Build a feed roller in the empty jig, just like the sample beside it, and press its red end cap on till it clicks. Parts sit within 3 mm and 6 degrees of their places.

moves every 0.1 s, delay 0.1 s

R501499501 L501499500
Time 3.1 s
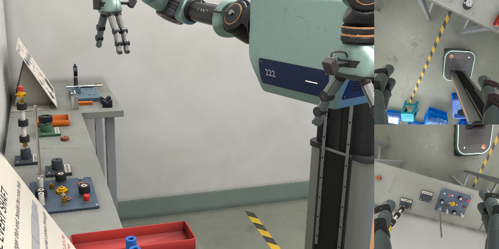C516 R445548634500600500557500418126t500425646i512574647m488574647e489525689 L569562476500600500443500582126t500575645i512426647m488426647e648489473

R502497501e500498500 L501498500
R502493501e500495500 L501493501e500495499
R502487500e499488500 L502487501e501489499
R501481500e500480500 L502481500e500482500
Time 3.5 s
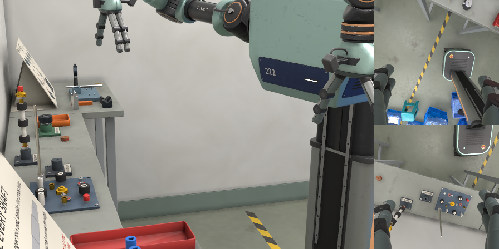C516 R445547634500600500557500418126t500425646i512574647m488574647e490524689 L569560476500600500443500582126t500575645i512426647m488426647e648488473

R501475500e506465503 L502476500e499474502
R501471500e513443504 L501472500e499469505
R501471501e511449503 L501472501e499470505
R502475501e504468501 L502475500e500476502
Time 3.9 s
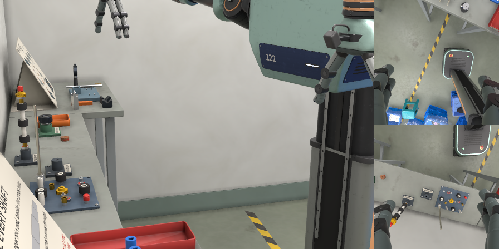C516 R445536634500600501557500418126t500425646i512574647m488574647e492509690 L569550476500600500443500582126t500575645i512426647m488426647e647478474

R501477500e501477500 L501477500e500478501
R500478500e501477500 L500478500e500478500
R501477500e500476500 L501477500e500477500
R502477500e500478500 L502477501e500478500
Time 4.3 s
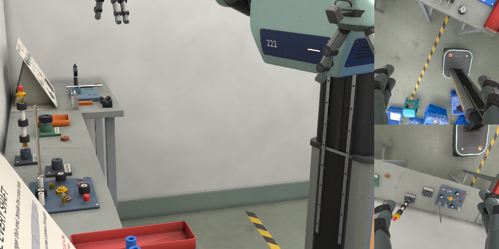C516 R445527634500600500557500418126t500425646i512574647m488574647e493496691 L569541476500600500443500582126t500575645i512426647m488426647e647468475

R502477500e500478500 L502478501e500478500
R502478501e499481500 L502479501e500479499
R501479501e498482500 L501479500e500480499
R501479500e499481500 L501479500e500479499
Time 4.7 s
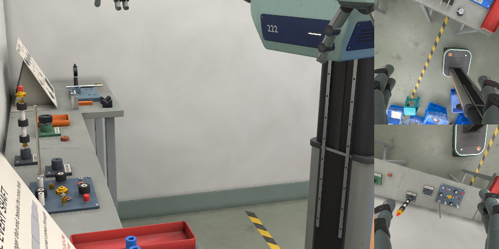C516 R445518634500600500557500418126t500425646i512574647m488574647e493487691 L570532476500600500443500582126t500575645i512426647m488426647e648459475

R501477500e501476500 L501477500e499477500
R502476500e500477500 L501477500e500477500
R502479501e493496499 L502480500e500481497
R502485501e485516495 L502485501e500488493
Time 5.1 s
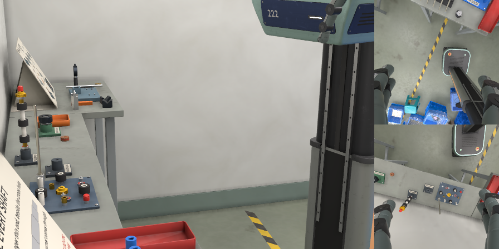C516 R445509634500600500557500418126t500425646i512574647m488574647e493479691 L569523476500600500443500582126t500575645i512426647m488426647e647450475

R501493500e489515496 L501493501e500494495
Re497504498
hold
hold
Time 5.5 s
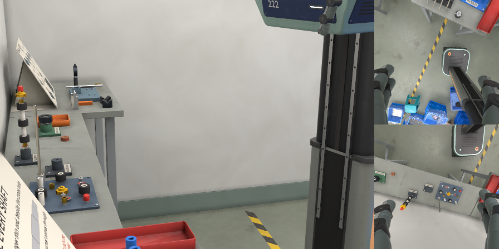C516 R444507634500600500557500418126t500425646i512574647m488574647e489483689 L569520476500600500443500582126t500575645i512426647m488426647e647447473

hold
hold
R502499500
R502502498499499499500 L501499500
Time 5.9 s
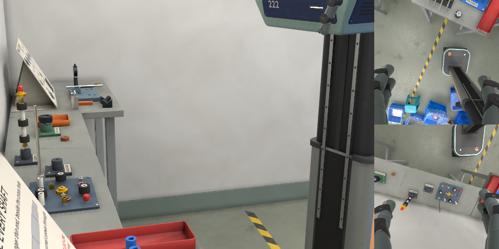C516 R445506634500600500557500418126t500425646i512574647m488574647e489483689 L569520476500600500443500582126t500575645i512426647m488426647e647447473

R502507493497498498500
R503512488495496497500e495508497
R505517482493494495500e497508498
R508521478492493494500e496510497
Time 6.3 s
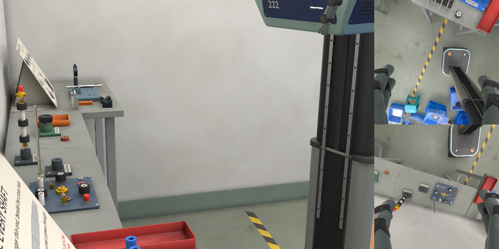C516 R445510630504600496560494420126t500425646i512574647m488574647e489484689 L569520476500600500443500582126t500575645i512426647m488426647e647447473

R510525472489493492500e495515496
R513528469487492490500e496518497
R516530465484492489500e496519495
R520532461482493488500e497523495
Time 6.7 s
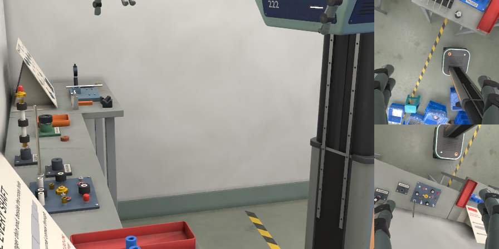C516 R450521618517597481566474430126t500425646i512574647m488574647e487489688 L569520476500600500443500582126t500575645i512426647m488426647e647447473

R524532460480494486500e499526495
R528532458479495485500e501531497
R529529459478498484500
R530526459476501483500
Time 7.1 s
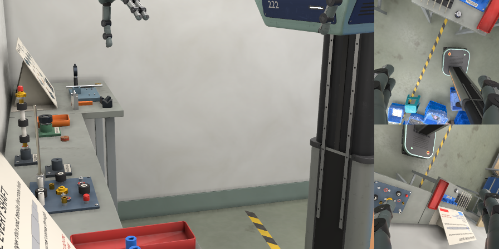C516 R460535600538582458563444447126t500425646i512574647m488574647e486500686 L569520476500600500443500582126t500575645i512426647m488426647e647447473

R531523460475505482500
R529520463476508481500
R526519466476512480500
R521518470478516480500
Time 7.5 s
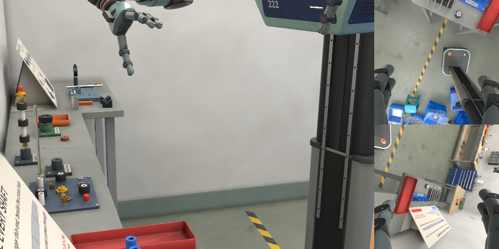C516 R472544583551551431541415468126t500425646i512574647m488574647e491513686 L569520476500600500443500582126t500575645i512426647m488426647e648447473

R515518475481520480500
R508518480483525479500
R497516483487530476500
R484513487491532472500
